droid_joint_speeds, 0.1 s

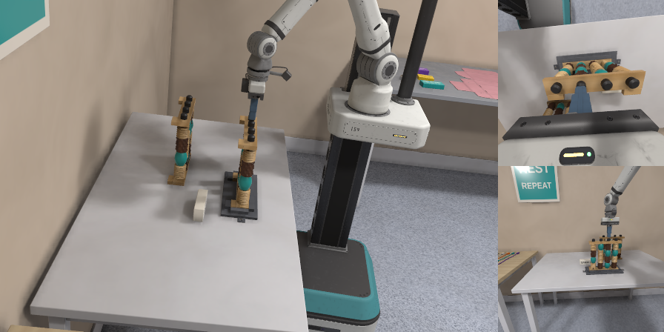R joints 52 28 110 0 42 32, 363 -394 277, 0 0 -100, 100 10 0, 0. Torso joints 602. Base. Camera 1951 -324 916, -89 -3 -46, -10 99 12

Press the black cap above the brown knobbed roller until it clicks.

[-0.01, 0.10, 0.03, 0.00, -0.12, 0.01, 1.00, 0.000, 0.000, 0.000, 0.00]
